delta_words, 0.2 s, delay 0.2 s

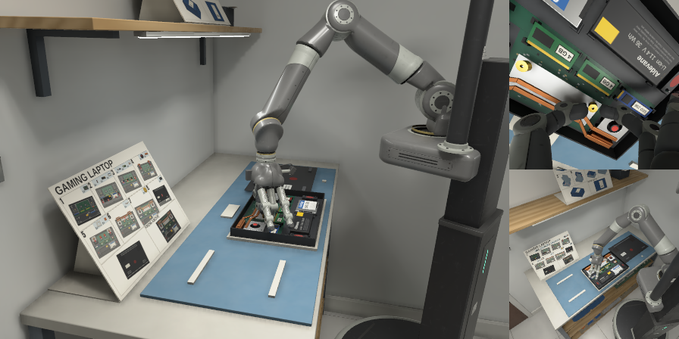R 46 549 1184, 2 100 -6, 33 -6 -94, 17, tips 0 -22 158, 30 125 157, 0 19 160, -30 125 157. Base. Camera 593, 1 32 95, 100 -2 0

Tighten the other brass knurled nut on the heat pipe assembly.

R right 1 away 1 ccw 51 open 1t500499500i500500500m500499500r500501500 B500500500
